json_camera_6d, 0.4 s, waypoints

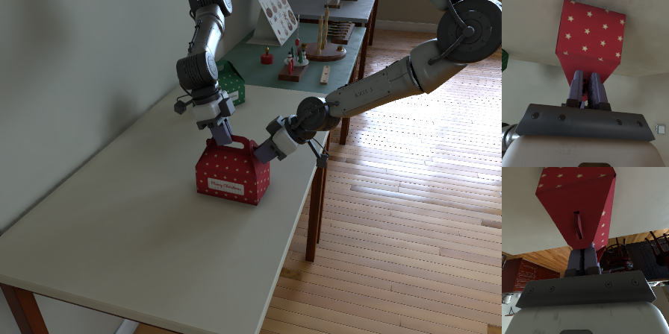R -63 -69 1053, 33 85 41, 35 -51 79, 4. L 31 -32 1035, -66 46 59, -35 51 -79, 13. Base. Camera 1452, 0 -84 -54
{"right": {"position": [-0.063, -0.069, 1.053], "rotation": [-0.879, 0.119, 0.462, 0.346, -0.508, 0.789], "gripper": 0.004}, "left": {"position": [0.031, -0.032, 1.035], "rotation": [0.666, 0.726, 0.173, -0.351, 0.509, -0.786], "gripper": 0.013}, "base": [0.000, 0.000, 0.000]}

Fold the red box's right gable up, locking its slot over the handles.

{"right": {"position": [-0.065, -0.074, 1.051], "rotation": [-0.879, 0.119, 0.461, 0.346, -0.507, 0.790], "gripper": 0.042}, "left": {"position": [0.059, -0.052, 1.011], "rotation": [0.711, 0.693, 0.115, -0.342, 0.485, -0.805], "gripper": 0.051}, "base": [0.000, 0.000, 0.000]}
